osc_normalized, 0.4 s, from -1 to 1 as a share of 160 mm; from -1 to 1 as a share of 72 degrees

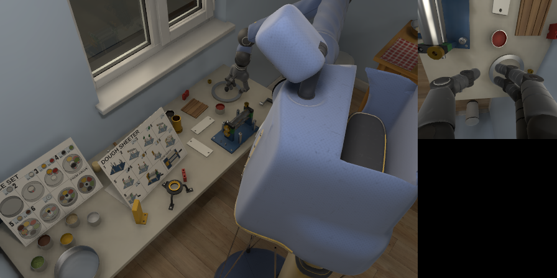R 428 -756 182, 12 -16 -98, 93 -32 17, 30, tips 0 -27 177, 15 25 178, -15 25 179. Base. Camera 46 692 1523, 23 -60 -77, -94 -35 0

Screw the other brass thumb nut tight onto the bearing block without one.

[0.419, -0.337, -0.149, -0.089, 0.000, 0.201, 0.62, 0.000, 0.000, -0.007, 0.000, 0.000, 0.000, 0.000, 0.000, 0.000, 0.000, 0.000, 0.000]
